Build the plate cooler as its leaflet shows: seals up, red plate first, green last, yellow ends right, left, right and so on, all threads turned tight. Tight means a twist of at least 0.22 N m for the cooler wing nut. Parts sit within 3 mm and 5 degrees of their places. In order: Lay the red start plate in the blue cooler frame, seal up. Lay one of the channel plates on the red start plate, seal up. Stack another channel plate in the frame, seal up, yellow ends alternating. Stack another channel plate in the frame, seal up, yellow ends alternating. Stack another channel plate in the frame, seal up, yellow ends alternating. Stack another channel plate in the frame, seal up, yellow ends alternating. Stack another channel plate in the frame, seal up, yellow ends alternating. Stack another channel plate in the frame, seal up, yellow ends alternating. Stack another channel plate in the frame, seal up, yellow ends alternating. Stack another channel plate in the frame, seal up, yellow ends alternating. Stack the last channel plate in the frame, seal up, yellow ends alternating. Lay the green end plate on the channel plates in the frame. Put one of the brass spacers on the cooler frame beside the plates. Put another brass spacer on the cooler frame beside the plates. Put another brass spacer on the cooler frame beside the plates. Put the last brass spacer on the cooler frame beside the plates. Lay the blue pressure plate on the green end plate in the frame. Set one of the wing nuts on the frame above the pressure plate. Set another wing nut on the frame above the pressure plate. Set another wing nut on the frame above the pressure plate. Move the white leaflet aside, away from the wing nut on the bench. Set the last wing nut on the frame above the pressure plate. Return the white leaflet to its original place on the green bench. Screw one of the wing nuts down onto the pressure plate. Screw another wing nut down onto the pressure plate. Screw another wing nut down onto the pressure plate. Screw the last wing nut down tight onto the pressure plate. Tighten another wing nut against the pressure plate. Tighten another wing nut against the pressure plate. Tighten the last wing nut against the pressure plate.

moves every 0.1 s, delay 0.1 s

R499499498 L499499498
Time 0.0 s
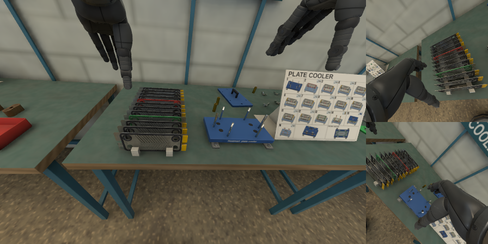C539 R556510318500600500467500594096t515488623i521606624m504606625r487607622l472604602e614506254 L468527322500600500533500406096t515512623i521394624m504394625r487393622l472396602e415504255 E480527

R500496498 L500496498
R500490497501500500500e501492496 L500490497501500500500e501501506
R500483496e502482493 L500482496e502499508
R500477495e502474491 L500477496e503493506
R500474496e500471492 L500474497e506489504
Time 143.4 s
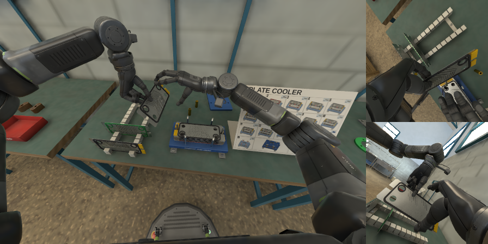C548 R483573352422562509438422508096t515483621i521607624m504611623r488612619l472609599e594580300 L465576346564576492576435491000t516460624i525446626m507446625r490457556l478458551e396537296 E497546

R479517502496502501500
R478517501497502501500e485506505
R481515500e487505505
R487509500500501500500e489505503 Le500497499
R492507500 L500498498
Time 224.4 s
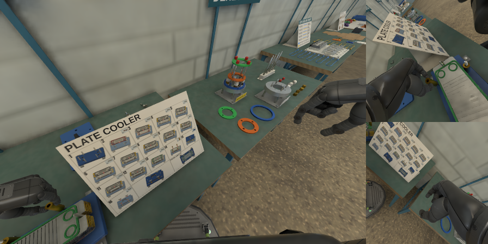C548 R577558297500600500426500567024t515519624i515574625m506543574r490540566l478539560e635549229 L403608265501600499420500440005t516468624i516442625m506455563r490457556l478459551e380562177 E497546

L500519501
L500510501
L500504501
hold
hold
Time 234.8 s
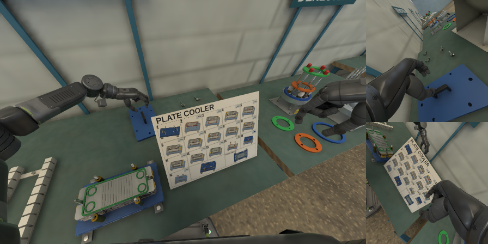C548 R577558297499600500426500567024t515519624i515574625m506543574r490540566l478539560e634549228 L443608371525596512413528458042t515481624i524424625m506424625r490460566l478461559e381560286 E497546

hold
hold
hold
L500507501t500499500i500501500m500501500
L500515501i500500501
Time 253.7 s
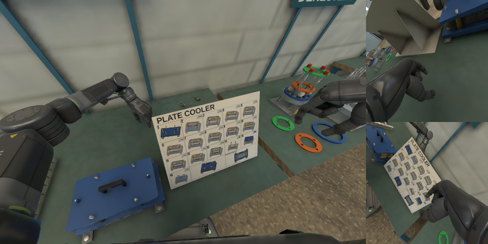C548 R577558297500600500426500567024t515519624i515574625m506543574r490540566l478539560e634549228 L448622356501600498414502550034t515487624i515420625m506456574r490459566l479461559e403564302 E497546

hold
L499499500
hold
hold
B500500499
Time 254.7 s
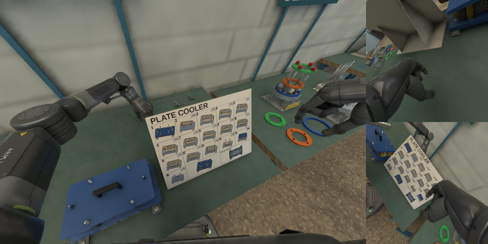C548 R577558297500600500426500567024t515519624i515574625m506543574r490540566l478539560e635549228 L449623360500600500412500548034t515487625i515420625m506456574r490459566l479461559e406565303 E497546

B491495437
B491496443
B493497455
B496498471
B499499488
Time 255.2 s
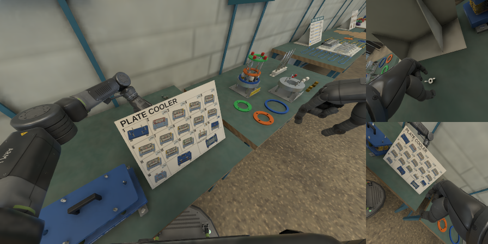C548 R577558297500600500426500567024t515519624i515574625m506543574r490540566l478539560e634549228 L448623360500600500412500548034t515487625i515420625m506456574r490459566l479461559e406565304 E497546

hold
hold
hold
hold
hold
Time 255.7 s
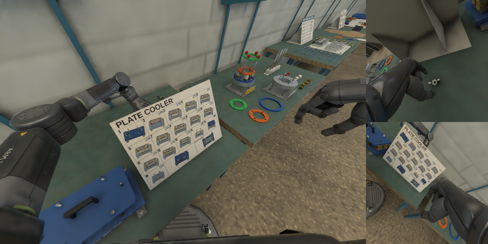C548 R577558297500600500426500567024t515519624i515574625m506543574r490540566l478539560e634549228 L448623360500600500412500548034t515487625i515420625m506456574r490459566l479461559e406565303 E497546

hold
hold
L499500500t500499500i500501500
L499504499t500494500i500505500
L498508498500499500500
L498514498i500505500
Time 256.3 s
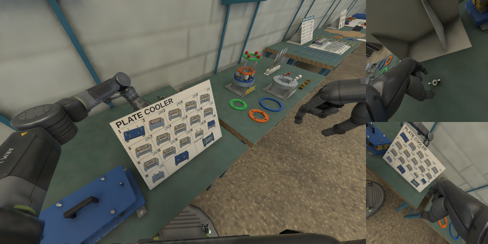C548 R577558297500600500426500567024t515519624i515574625m506543574r490540566l478539560e634549228 L448624360500600500412500548032t515485625i515421625m506456574r490459566l479461559e406565303 E497546

L498517499t500496500i500505500
L499516499t500496500i500505500
L499512500t500496500i500505500
L499506500t500495500i500505500
Lt500495500i500505500
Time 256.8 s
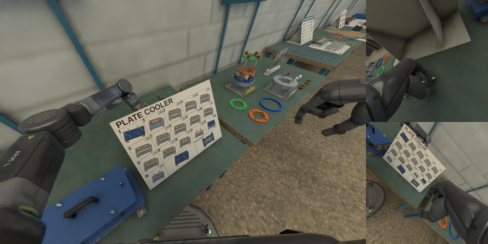C548 R577558297500600500426500567024t515519624i515574625m506543574r490540566l478539560e634549228 L448632360500600500412500547021t515478625i515429626m506457574r490459566l479461559e407569303 E497546

L499501499t500495500i500506500
Lt500495500i500506500
Lt500495500i500507500
Lt500495500i501507500
Lt500495499i501508499
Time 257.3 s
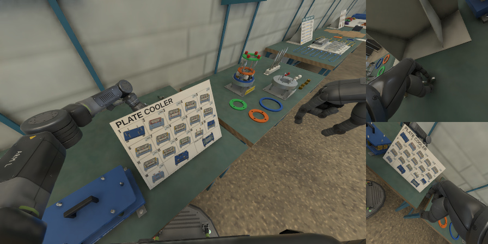C548 R577558297500600500426500567024t515519624i515574625m506543574r490540566l478539560e634549229 L448632360500600500412500548011t515471625i515434626m506457574r490459566l479461559e407570303 E497546

Lt500495500i501509499
L498501500t500495500
L498499500t500497499i501507498
L498491500t501492497i502510496m500500498r500500498l500500498
L497480499t501488495i502513495m500500497r500500497
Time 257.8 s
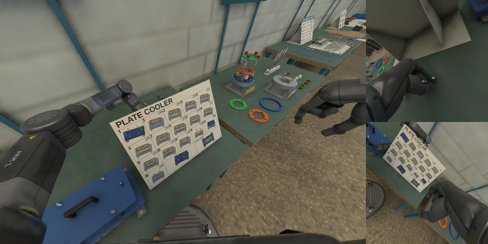C548 R577558297500600500426500567024t515519624i515574625m506543574r490540566l478539560e634549229 L448632360500600500412500548006t515468625i515439626m506456574r490459566l479461559e407570303 E497546

L491468494500501500500m500500497l501500497
L483461488500504500500t501487496i501511497m500500497r500500497e479479492
L474456482500506500500t502488497m500500497r500500497l501500498e473476488
L468455478500507500500m500500497l500500498e471478484
L464455476499507500500m500500497r500500497l500500498e472480482
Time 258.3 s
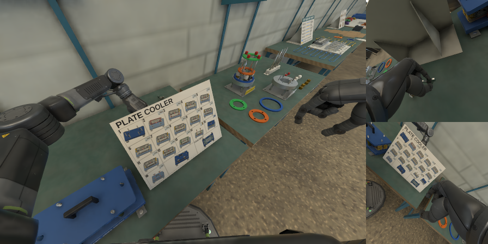C548 R577558297500600500426500567024t515519624i515574625m506543574r490540566l478539560e634549228 L441615355500600500415500552005t514468624i515440626m506456570r490459562l479461556e398561300 E497546

L464455475499508499500e474480480
L467461471499510500500m500500497r500499497l500499498
L471468465499511500500
L476480455499512500500m500500497r500499498l500499498
L481491447499514500500
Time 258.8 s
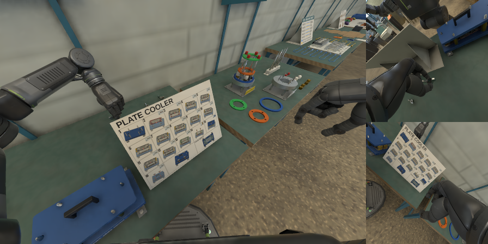C548 R577558297500600500426500567024t515519624i515574625m506543574r490540566l478539560e634549228 L424594341500600500424500565005t515468624i515440626m506456566r490459558l479460553e384552288 E497546

L484498442499516500500m500499497r499499498e471499461
L488499441499516500500l500499499
L498500442499515500500
L509503443499513500500
L519504445499512499500
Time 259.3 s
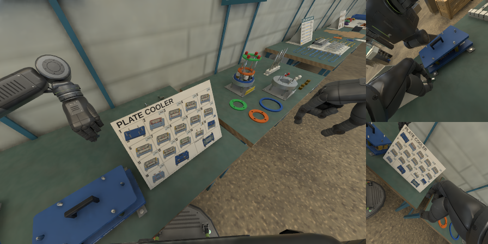C548 R577558297500600500426500567024t515519624i515574625m506543574r490540566l478539560e635549229 L417592311500600501444499583005t515468624i515440626m506455563r490458556l478458551e369552269 E497546

L525505449499512499500
L523509457498510500500e496500491
L518513467499507500500
L511513481499504499500
L505512492
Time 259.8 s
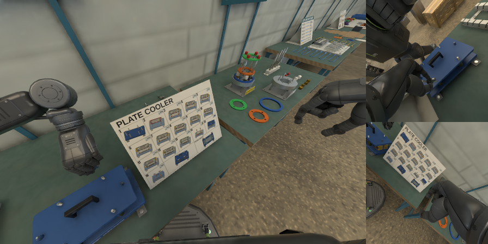C548 R577558297500600500426500567024t515519624i515574625m506543574r490540566l478539560e634549229 L427596286499600501461499592005t515468624i515440626m506455562r490458556l478458551e365553261 E497546

L501507499
hold
hold
hold
L500503501499500500500
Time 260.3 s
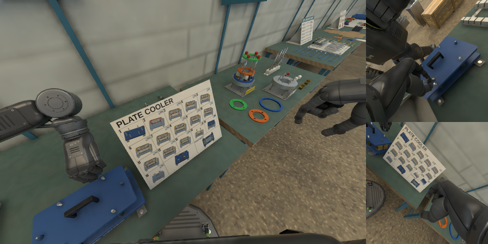C548 R577557297500600500426500567024t515519624i515574625m506543574r490540566l478539560e634549229 L429599284500600500462500593005t515468624i515440626m506455562r490458556l478458551e365554260 E497546

L501507502498500500500
L501511503497500499500
L501513503497500499500
L501511501498500500500
L500508500
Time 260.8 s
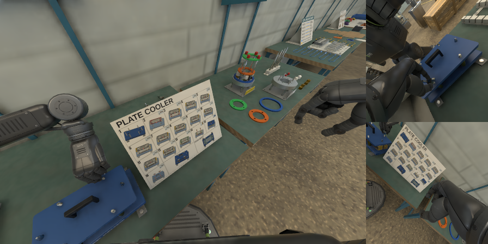C548 R577557297500600500426500567024t515519624i515574625m506543574r490540566l478539560e635549229 L429604285501600496462504593005t515468624i515440626m506455563r490458556l478458551e366556262 E497546

L500507500
L500506501
L500504501
L499503501
hold
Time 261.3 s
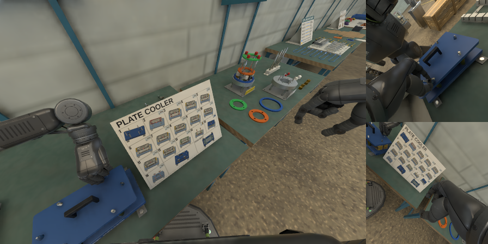C548 R577557297500600500426500567024t515519624i515574625m506543574r490540566l478539560e635549229 L429608284501600496463504593005t515467624i515440626m506455562r490458556l478458551e366557262 E497546

hold
Lt502491497i502509497r500499500
Lt500497499i500503499
Lt500501500i500499500r500501500
Lt500502500r500501500
Lt500502500i500499500
Lt500502500i499498500
Lt500505500i499493499m500500502r500500501l500501501
Lt500510500i499489499r500502503l500500503
Lt500515500i500486499m500501507r500501506l500501503
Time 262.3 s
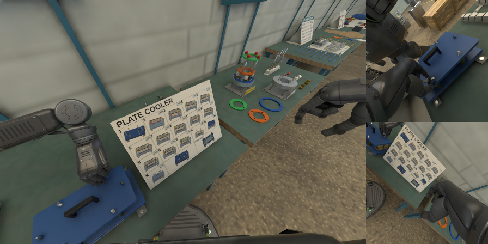C548 R577557297500600500426500567024t515519624i515574625m506543574r490540566l478539560e634549229 L429608285501600496463504593013t515472624i515434626m506455563r490458557l478459552e366558262 E497546

Li500488500m500503506r500501504l501502506
Lm500501508
Lt500503500i500497500r500499504l500500503
Lm500499504r500500504l500500502
Lr500499503
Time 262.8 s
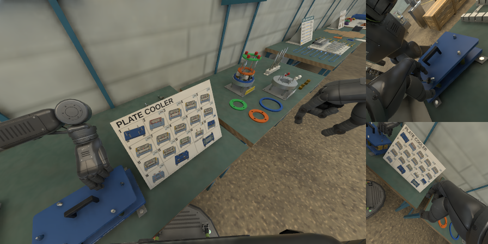C548 R577557297500600500426500567024t515519624i515574625m506543574r490540566l478539560e634549229 L429608285501600496463504593032t515485624i515420625m506457572r490460562l478461558e366558262 E497546

L500499500r500500502
L500495500l501500501
L499491502
L495485508500496500500
L489480516500491500500
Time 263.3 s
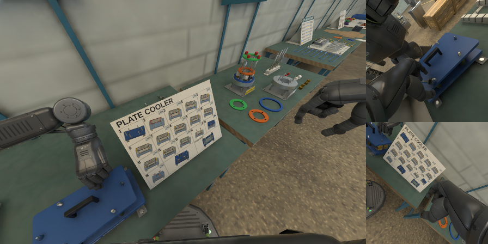C548 R577557297500600500426500567024t515519624i515574625m506543574r490540566l478539560e634549229 L429606285501600496462504593033t515486624i515420625m506456574r490459566l479461559e366557262 E497546

L479484529500483500500
L471490542500475500500
L466494549500471500500e498495495
L466495551501470501500
L472497554501468501500
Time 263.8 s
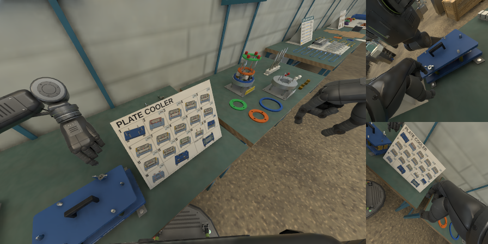C548 R577558297500600500426500567024t515519624i515574625m506543574r490540566l478539560e635549229 L418599302502600496433505574033t515486624i515420625m506456574r490459566l479461560e365555260 E497546

L480498557501467501500
L488499560501465501500
L495500562501464501500e510497522
L499500565501462502500e512496524
L500500564501462502500e513497523
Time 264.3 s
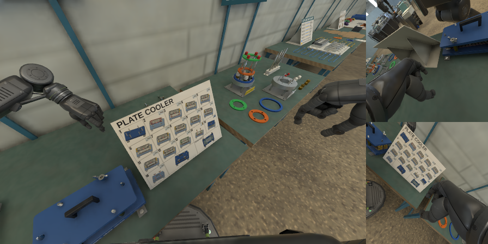C548 R577558297500600500426500567024t515519624i515574625m506543574r490540566l478539560e635549229 L409598332503600498402504520033t515486624i515420625m506456574r490459566l479461560e369554268 E497546

L501502564501463501500e515498523
L504506561501465501500
L511515557501467502500
L519524552501469502500
L525531548501472501500
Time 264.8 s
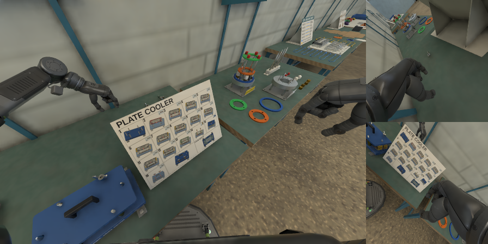C548 R577557297500600500426500567024t515519624i515574625m506543574r490540566l478539560e635549229 L410601365502600499410501456033t515486624i515420625m506456574r490459566l479461560e378554282 E497546

L528535546501473501500e526508527
L528536544501475501500e530507527
L527533541502476501500
L521526531502481501500
L514517520501488501500
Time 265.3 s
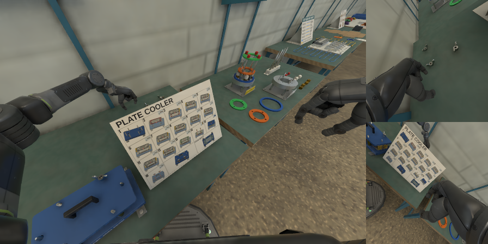C548 R577557297500600500426500567024t515519624i515574625m506543574r490540566l478539560e634549228 L424618388501600499441500419033t515486624i515420625m506456574r490459566l479461560e392558296 E497546

L507509510501494501500
L503502503
hold
hold
hold
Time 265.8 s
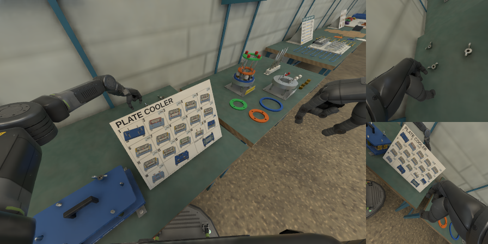C548 R577557297500600500426500567024t515519624i515574625m506543574r490540566l478539560e634549229 L428623394500600500451500413033t515486624i515420625m506456574r490459566l479461560e398560300 E497546

hold
B503496500
B510486501
B518475502
B523469502
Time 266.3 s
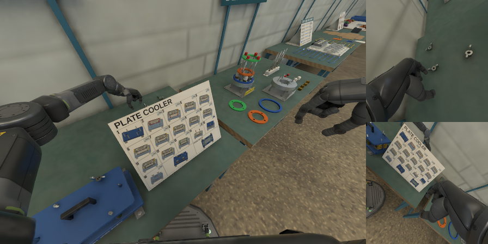C548 R577557297500600501426500567024t515519624i515574625m506543574r490540566l478539560e636549230 L428623395500600501451501413033t515486624i515420625m506456574r490459566l479461560e400560301 E497546

B521471501
B513481501
hold
hold
hold
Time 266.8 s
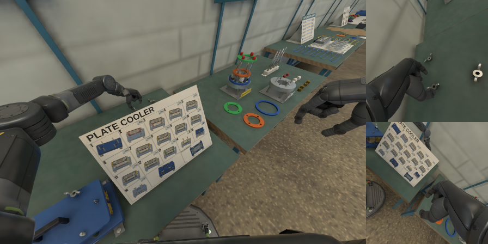C549 R576558296499600499426500567024t515519624i515574625m506543574r490540566l478539560e632549227 L426623393499600500450500413033t515486624i515420625m506456574r490459566l479461560e396560298 E497546

hold
hold
hold
hold
hold
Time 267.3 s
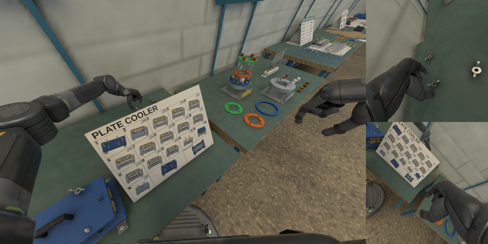C548 R577557297500600500426500567024t515519624i515574625m506543574r490540566l478539560e634549228 L428623394500600500451500413033t515486624i515420625m506456574r490459566l479461560e398560299 E497546

hold
hold
L499503499500499500500t500497500i500503500
L499508498500497500500t500495500i500505500
L499514498500497500500
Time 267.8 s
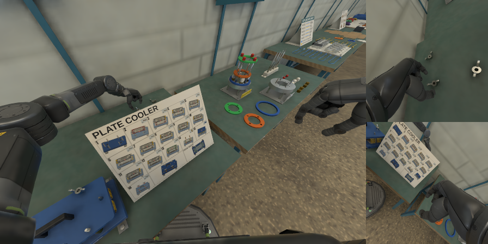C548 R577557297500600500426500567024t515519624i515574625m506543574r490540566l478539560e634549229 L428624394500600500451500413031t515485624i515421625m506456574r490459566l479461560e398560300 E497546

L498518498500498500500t500496500i500505500
L498517499t500496500i500505500
L499511500500499500500i500505500
L500506499t500496500i500505500
L500502499t500496500i500505500
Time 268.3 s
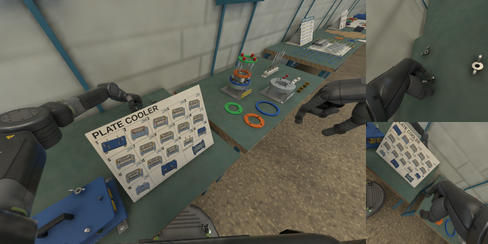C548 R577557297500600500426500567024t515519624i515574625m506543574r490540566l478539560e634549228 L427632393500600500454500411022t515479624i515429625m506456574r490459566l479461560e399564299 E497546

Lt500496500i500505500
Lt500496500i500505500
Lt500496500i500506500
Lt500496500i501506500
Lt500496500i501507500
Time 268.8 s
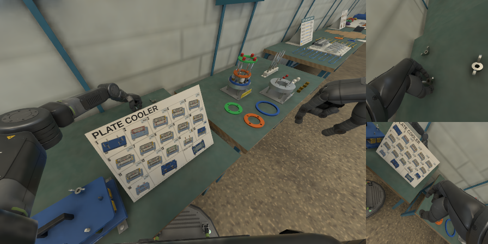C548 R577557297500600500426500567024t515519624i515574625m506543574r490540566l478539560e634549229 L427632394500600500454500411013t515473624i515434626m506456574r490459566l479461560e399564299 E497546

Lt500496500i501507500
Lt500496500i501507500
L499499499t500496500i501508499
L499492498t500499500i501505499
L498484497500501500500t501495498i501507497m500500499r500500499l500500499
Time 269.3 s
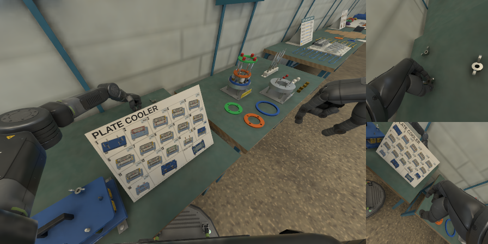C548 R577557297500600500426500567024t515519624i515574625m506543574r490540566l478539560e634549229 L427631393500600500454500411007t515470625i516440626m506456574r490459566l479461560e399564299 E497546

L496477488500502500500t501489496i501510496m500500497r500500497l500500497
L493475475500503500500t501486496i501512496e472480482
L489478460500506500500m500500497r500500497e462480471
L486483449500508499500m500500497r500500497l501499498e458484462
L484486442499509499500t502489497i502512496m500500497l501499498
